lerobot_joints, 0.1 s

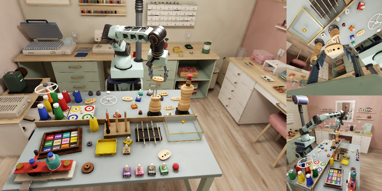R joints 18 56 82 65 -37 103 -105, 497 209 1193, -31 14 -94, -42 -91 0, 69. Torso joints 419. Base. Camera 1389 23 1683, -82 9 -57, 9 100 3
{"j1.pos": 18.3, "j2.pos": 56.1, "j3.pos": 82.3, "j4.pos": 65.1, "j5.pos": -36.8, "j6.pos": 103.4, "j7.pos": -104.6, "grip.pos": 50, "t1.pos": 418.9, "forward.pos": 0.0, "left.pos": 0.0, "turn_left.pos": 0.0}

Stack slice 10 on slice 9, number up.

{"j1.pos": 17.6, "j2.pos": 56.0, "j3.pos": 84.6, "j4.pos": 66.7, "j5.pos": -37.9, "j6.pos": 106.3, "j7.pos": -110.4, "grip.pos": 43, "t1.pos": 419.2, "forward.pos": 0.0, "left.pos": 0.1, "turn_left.pos": 0.0}
